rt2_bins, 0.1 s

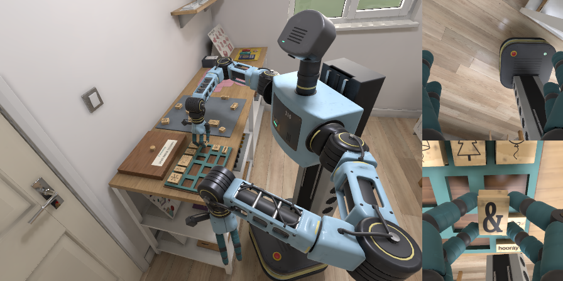R 409 -253 83, -1 -1 -100, -55 -83 1, 25, tips 18 -20 130, 19 21 131, -19 20 131, -19 -21 131. L 431 286 181, 0 0 -100, 0 -100 0, 112, tips 19 66 131, 19 -66 131, -19 -66 131, -19 66 131. Base. Camera 464 582 777, -9 -77 -64, -97 22 -12

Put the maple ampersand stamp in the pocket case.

0 131 132 122 128 128 128 232 128 128 128 128 128 128 128 128 128 128 128 128 128 128 128 128 128 128 0 128 128 128 128 128 128 128 128 128 128 128 128 128 128 128
